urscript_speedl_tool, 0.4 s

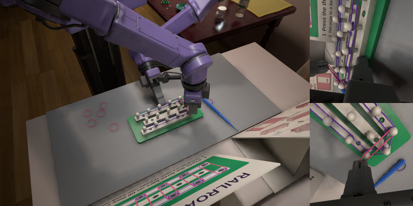R 121 536 386, 13 99 -1, 17 -1 99, 2. L 17 580 451, 36 55 -75, -24 83 50, 0. Base. Camera 612, -1 79 61, 100 1 0

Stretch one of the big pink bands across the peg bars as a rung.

speedl(in_tool([-0.001, 0.000, 0.044, 0.00, -0.02, 0.00]), a=5) # right
rq_move(246) # right
speedl(in_tool([0.000, 0.000, 0.000, 0.00, 0.00, 0.00]), a=5) # left
rq_move(255) # left
set_base([0.000, 0.000, 0.000])
